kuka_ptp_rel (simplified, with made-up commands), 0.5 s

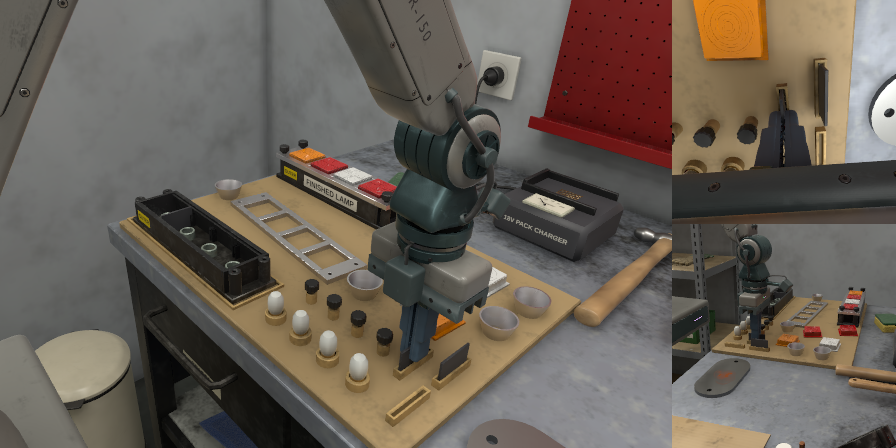R joints 14 23 6 122 -4 36 -7, 470 -63 42, 0 0 -100, 3 -100 0, 2. Torso joints 542. Base. Camera 110 -321 415, 60 65 -48, 75 -66 5

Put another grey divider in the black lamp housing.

PTP_REL {A1 -0.65, A2 -3.21, A3 0.47, A4 -0.58, A5 0.54, A6 3.78, A7 0.63}
GRIP(0.0)
